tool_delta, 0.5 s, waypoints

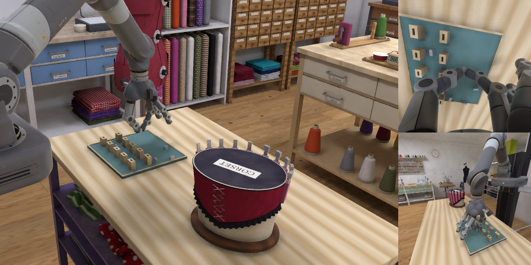R -182 659 1455, 0 100 1, 72 -1 69, 2, tips 0 -15 175, 30 106 170, 0 10 177, -30 106 171. Base. Camera 1520, 2 42 91, 100 -4 0

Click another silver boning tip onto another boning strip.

R385500452503499490498t500517493i500490505m500477488r500492505 B500500500
